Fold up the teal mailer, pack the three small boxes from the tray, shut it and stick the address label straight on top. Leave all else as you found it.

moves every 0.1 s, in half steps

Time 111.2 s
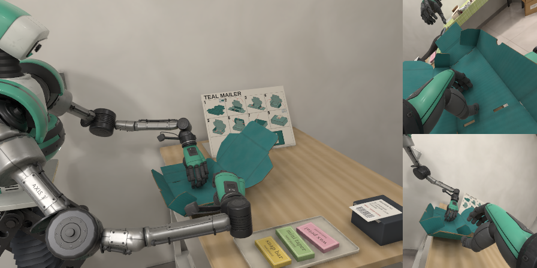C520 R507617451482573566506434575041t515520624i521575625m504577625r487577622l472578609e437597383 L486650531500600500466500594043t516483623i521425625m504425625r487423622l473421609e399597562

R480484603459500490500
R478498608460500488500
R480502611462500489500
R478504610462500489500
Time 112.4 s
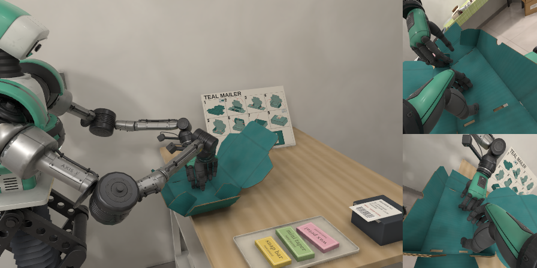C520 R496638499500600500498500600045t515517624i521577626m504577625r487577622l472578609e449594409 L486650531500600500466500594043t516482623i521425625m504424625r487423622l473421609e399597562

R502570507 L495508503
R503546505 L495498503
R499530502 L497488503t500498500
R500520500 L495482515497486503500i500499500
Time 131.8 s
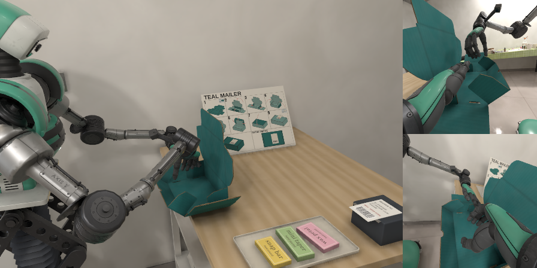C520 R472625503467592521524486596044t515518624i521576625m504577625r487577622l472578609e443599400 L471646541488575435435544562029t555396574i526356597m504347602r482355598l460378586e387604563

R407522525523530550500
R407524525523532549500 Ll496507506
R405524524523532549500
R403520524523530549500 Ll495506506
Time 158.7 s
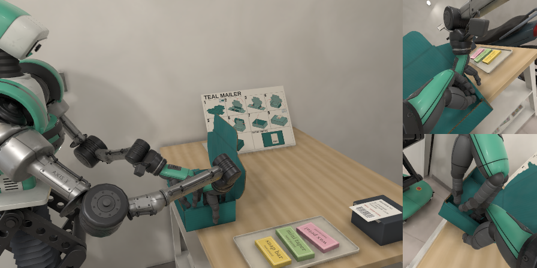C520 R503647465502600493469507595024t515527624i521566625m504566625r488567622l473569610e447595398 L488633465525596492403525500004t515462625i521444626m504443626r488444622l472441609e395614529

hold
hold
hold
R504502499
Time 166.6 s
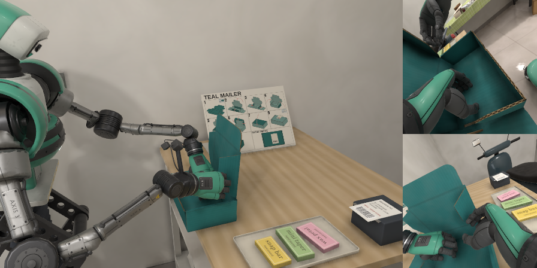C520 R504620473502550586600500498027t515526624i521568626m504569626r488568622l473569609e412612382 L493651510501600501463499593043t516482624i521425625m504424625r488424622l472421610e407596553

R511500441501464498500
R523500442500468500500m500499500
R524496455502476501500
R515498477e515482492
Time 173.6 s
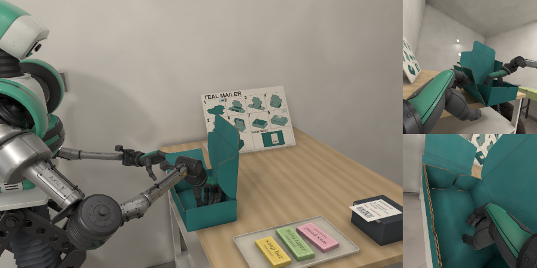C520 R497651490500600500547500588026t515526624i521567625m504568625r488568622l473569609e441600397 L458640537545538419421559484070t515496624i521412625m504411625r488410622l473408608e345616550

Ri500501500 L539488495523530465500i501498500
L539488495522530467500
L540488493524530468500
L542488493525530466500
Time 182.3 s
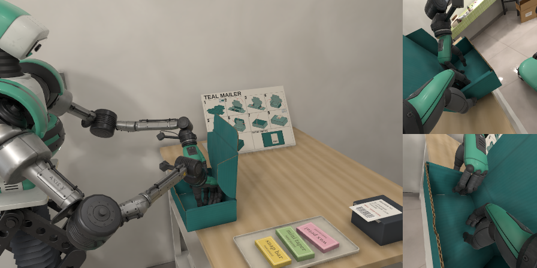C520 R497651490501600500546499589019t515531623i521563625m504566625r488568622l473569609e441600397 L486647523501600494472506596018t516466624i522433625m504433625r488433622l472437609e400598560

L500500508483500495500
L500498506t502476490i499517495m500507498l501502500
L501498502496498499500t502476490i499518495m500508498r500504499
hold
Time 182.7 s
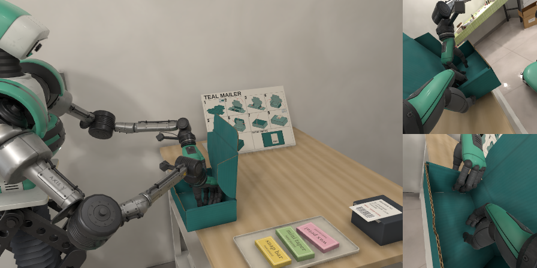C520 R497651490500600500546500589019t515530623i521563625m504566625r488568622l473569609e441600397 L486647524504599487472514595012t516463623i522436625m504435625r488435621l473436609e399599560

Li499517494m500507498r500504499l500503500
Lt502476489i499517494
hold
Lr500503499l501504499
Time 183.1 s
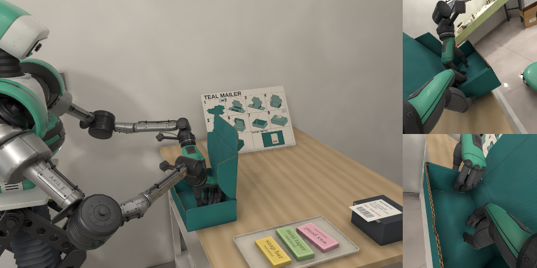C520 R497651490500600500546500589019t515530623i521563625m504566625r488568622l473569609e441600397 L486647524504599487472514595009t516462623i522438625m504437624r488437621l472437609e398599560

hold
hold
Lt503476489r500501500
Lm500503500
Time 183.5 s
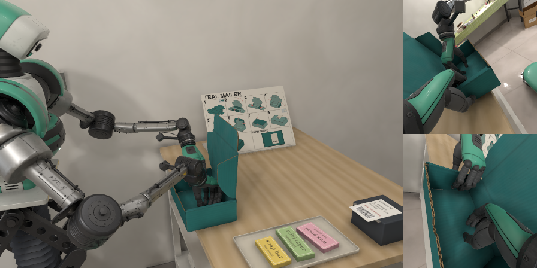C520 R497651490500600500546500589019t515530623i521563625m504566625r488568622l473569609e441600397 L486647524504599487472514595006t516461622i522441624m504439624r488439620l473439609e398599560

Lr500501500
L503496497r500501500
Lt503476489i498513496m500503499l500503500
Lr500501500
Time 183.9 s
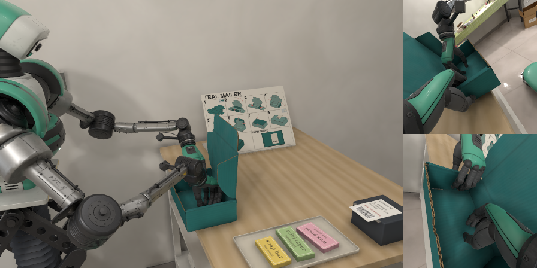C520 R497651490500600500546500589020t515530623i521563625m504566625r488568622l473569609e441600397 L486647524504599487472514595004t516460622i521442624m504440624r488439621l473439609e398599560

L504498495506500502500r500502500
L505504491515500505500i500513495l501504499
L508508488523500507500l501504499
L506512485527500508500r500502500
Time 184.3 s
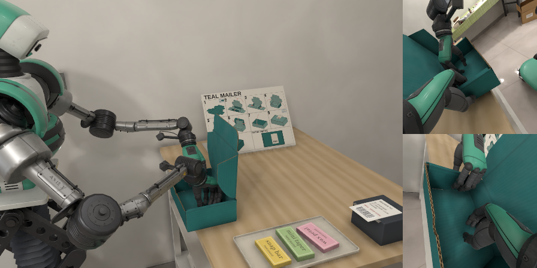C520 R497651490501600500547500589019t515530623i521563625m504566625r488568622l473569609e441600397 L486647524501600496471504596004t516461623i521443625m504441624r488441621l473441609e400597560

L506512487523500507500t503475488
L505512489i499511496m500501500r500502500l500502500
hold
Lt502474488
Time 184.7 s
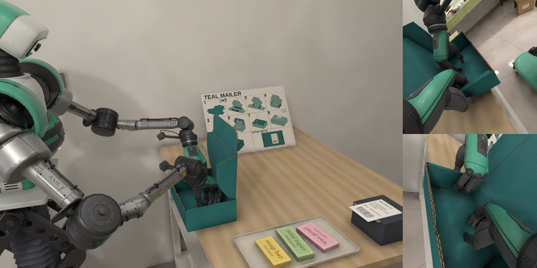C520 R497651490501600500547500589020t515530623i521563625m504566625r488568622l473569609e441600397 L486647523499600506471494596005t516462623i521443624m504442624r488442621l473443609e403596559

Lr500502499l500502500
R499514498 Lt502473488
R499502498 L504512493501500502500
R499488498 Lt502473487
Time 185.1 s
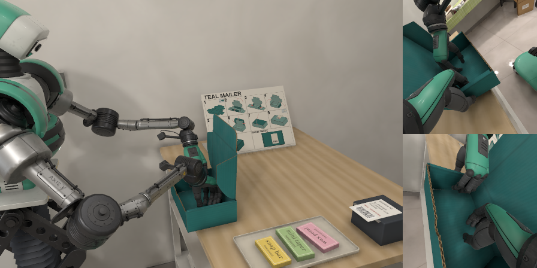C520 R496651490500600500547500589022t515529624i521564625m504566625r488568622l473569609e441600397 L486647523498600506471494596005t516462623i521443624m504442624r487442621l472443609e403596559

R501476498
R498456499502508499500t501506499i500496499m500497499r500493500l500493500 L498512499t502475488i499512495
R492432498507522496500t502517495i500490497m500494498
R488416499512530495500t500504500i500495500m500495500r500496500l500496500 L498512499500502500500
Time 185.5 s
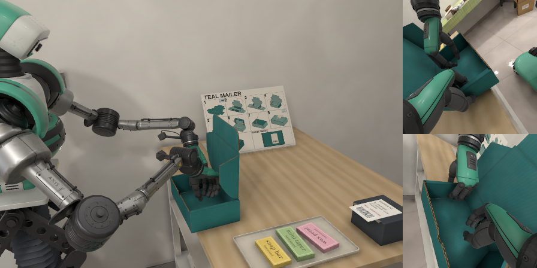C520 R495640489502600503555496583009t516537622i521560624m504563624r487562622l473563610e441599394 L487647522498600506472494596004t516461623i521442625m504441624r487442621l472444609e403596559

R483412501512530495500t499499502m500497501r500495500l500495500 L502512501502504501500
R473424515510528495500t499496503i500500502m500497501r500495500l500495500 L504512501502506501500
R456446535510528495500t500501501i500496500m500496500 L508512502501506502500
R442472554512528495500t500504500m500497500 L508512502499508502500
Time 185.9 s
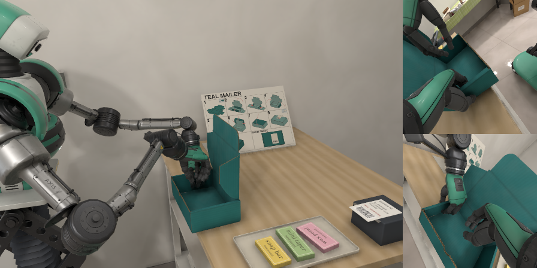C520 R490627493507599510569488571011t515534625i521560626m504559625r487557622l473559610e439601393 L487647522498600506475494597004t516460623i521441625m504441624r487442621l472444609e405595558

R438492563512528495500t501514496i500493498m500497499 L508512502500508500500
R435502566512528495500t500502500i500498500m500498500
R435504566510526495500t500506498i500497499m500498499 L501512502502502501500
R450508558508520494500t501512495i499494497m500496498e480528555
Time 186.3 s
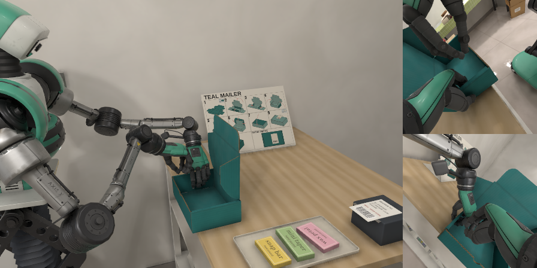C520 R475625508514598517582479553000t515542623i521554624m504556624r488557622l473558610e433609404 L488647522499600506479494598004t517460622i521441625m504441625r487442620l472444609e406595557

R476514545t499500500i499500500m499500500e490514541 Lt500477489i499515495
R498518535t500498501i500501501m500501501e499504531 L501512502
R505518533500500500500
R503514526t500495502i501501501
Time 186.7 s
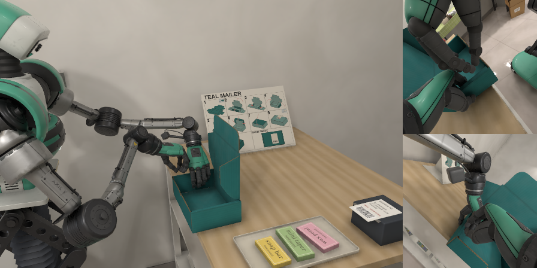C520 R474629515516597517583478551000t515541623i521555625m504556625r488557622l473558610e432611412 L489647522499600506479494598004t517460622i520441625m504441625r487442620l472444609e406595557

R502508513t500496501
hold
hold
hold
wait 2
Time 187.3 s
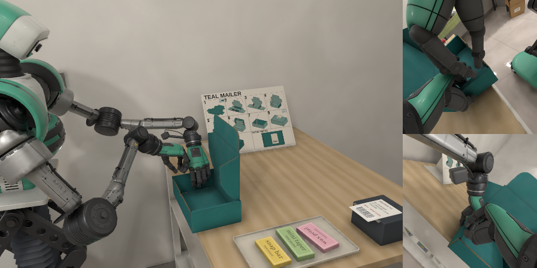C520 R474629516516597517583478551004t515538624i521556626m504556625r488557622l473558610e432611413 L489647522499600506479494598004t516460622i520441625m504441625r487442620l472444609e406595557

B504500500
B511499500
Lt499478489l499500499 B519498500
B525498500
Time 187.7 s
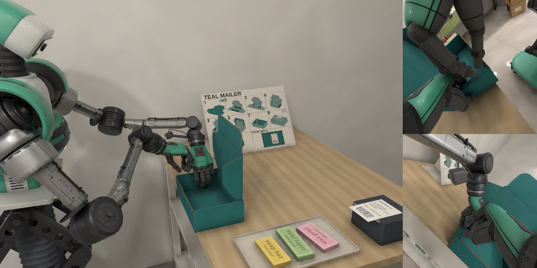C520 R479629517516597517583477551004t515538624i521556626m504556625r488557622l473558610e436611414 L494647523499600506479494598004t516460622i520441625m504440625r487442621l472444609e410595557

B531498500
Lt500478490m501502499l501503500 B535497500
B538497500
B540497499
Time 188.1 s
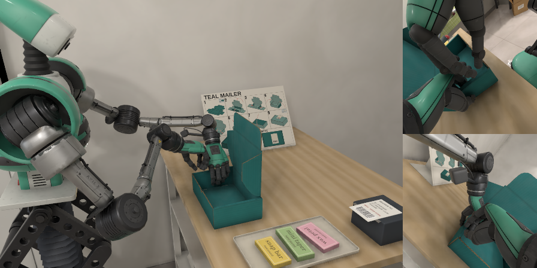C520 R493629520516597517583478551004t515538624i521556626m504556625r488557622l473558610e450611417 L509647526499600506479494598004t515460622i520441625m505440625r487442621l471444609e424595560

Lm500502500l500501500 B539497499
B536497500
B532498500
B527498500
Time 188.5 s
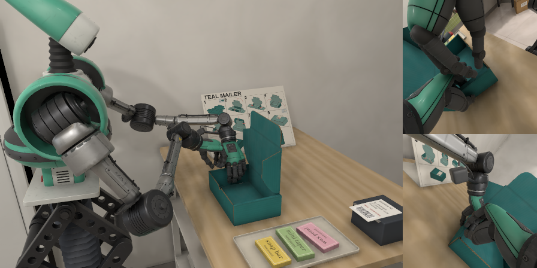C520 R508629523515597517583478551004t515538624i521556626m504556625r488557622l473558610e464611420 L523647529499600506479494598004t515459622i520441625m504440625r487442621l471444609e439595563

B520498500
B513499500
hold
hold
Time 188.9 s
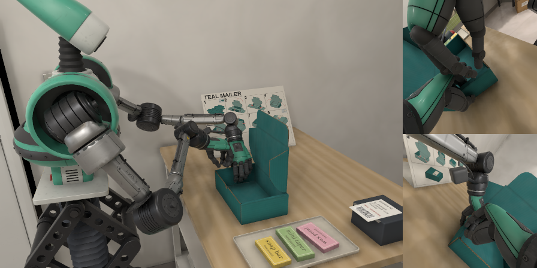C520 R512629524515597517583478551004t515538624i521556626m504556625r488557622l473558610e470611421 L528647530499600506479494598004t515459622i520440625m504440625r487442621l471444609e445595565

hold
Lt500479491i501515494l502501499
hold
hold
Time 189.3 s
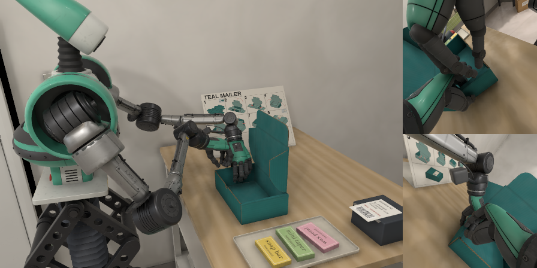C520 R512629524516597517583478551004t515538624i521556626m504556625r488557622l473558610e470611421 L528647530499600506479494598004t515459623i521440625m504440625r487442621l472444609e445595565

Ll501502499
hold
hold
R512506493500498500500 L500500500500500500500
R522512488500496500500
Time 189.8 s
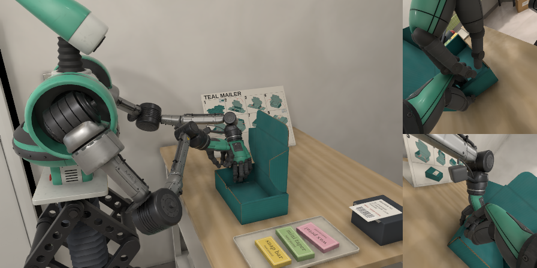C520 R513630523515597517583478551004t515538624i521556626m504556625r488557622l473558610e470611420 L528647530499600506479494598004t516460623i521440625m504440625r487442621l472444608e445595565

R519514491
R508516494
R503522497m499502501
R505524497m499503502
